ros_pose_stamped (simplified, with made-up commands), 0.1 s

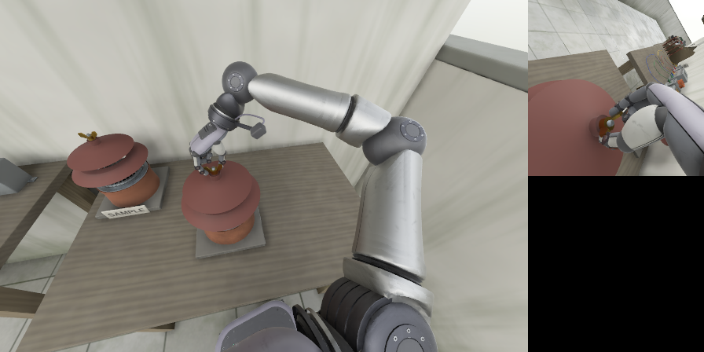R 444 -37 276, -1 0 -100, -3 100 0, 15, tips 7 20 104, 13 58 105, 5 37 62, -8 34 55. Base. Camera 123 -33 584, 61 -27 -75, -40 -92 0
pose: {position: {x: 0.4444, y: -0.0372, z: 0.2761}, orientation: {x: 0.014, y: -1.000, z: 0.002, w: 0.003}}
gripper: {position: 0.0148}
thumb: {thumb_x: 0.0072, thumb_y: 0.0198, thumb_z: 0.1043}
index: {index_x: 0.0133, index_y: 0.0577, index_z: 0.1053}
middle: {middle_x: 0.0049, middle_y: 0.0367, middle_z: 0.0622}
ring: {ring_x: -0.0083, ring_y: 0.0336, ring_z: 0.0555}
base: {forward: 0.0000, left: 0.0000, turn_left: 0.000}

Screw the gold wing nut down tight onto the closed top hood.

pose: {position: {x: 0.4443, y: -0.0379, z: 0.2776}, orientation: {x: -0.126, y: -0.992, z: -0.001, w: -0.002}}
gripper: {position: 0.0117}
thumb: {thumb_x: 0.0182, thumb_y: 0.0228, thumb_z: 0.1043}
index: {index_x: 0.0121, index_y: 0.0569, index_z: 0.1047}
middle: {middle_x: 0.0049, middle_y: 0.0367, middle_z: 0.0623}
ring: {ring_x: -0.0083, ring_y: 0.0336, ring_z: 0.0551}
base: {forward: 0.0000, left: -0.0001, turn_left: 0.000}
